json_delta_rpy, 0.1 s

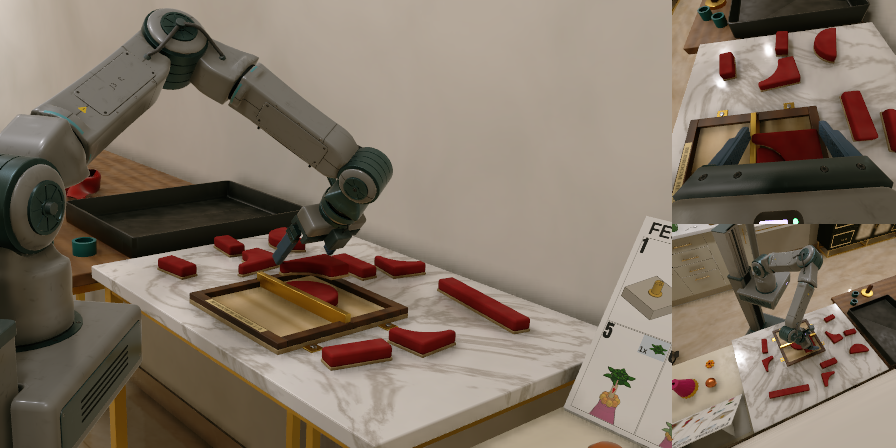R 507 -310 75, 50 46 -73, 68 -74 -1, 98. Base. Camera -892 -479 515, 96 8 -27, 9 -100 4

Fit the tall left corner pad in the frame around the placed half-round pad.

{"arm": {"position": {"x": 0.1, "y": 0.2, "z": -0.4}, "grip": 0.86}}
